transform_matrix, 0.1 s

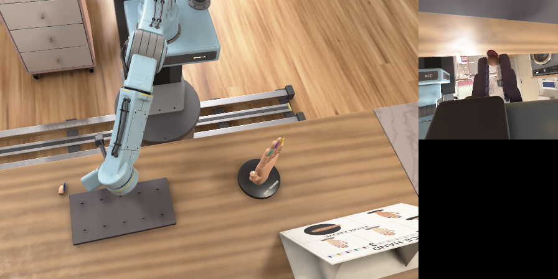R 600 -258 38, -54 -23 -81, 42 -91 -2, 15. Base. Camera 1141 -174 1129, -46 20 -87, 23 97 10
matrix: 0.729 0.425 -0.536 0.600 0.355 -0.905 -0.234 -0.258 -0.585 -0.020 -0.811 0.038; gripper: 0.015
base: 0.000 0.000 0.000

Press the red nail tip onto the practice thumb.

matrix: 0.792 0.451 -0.411 0.618 0.440 -0.889 -0.128 -0.210 -0.423 -0.079 -0.903 0.066; gripper: 0.000
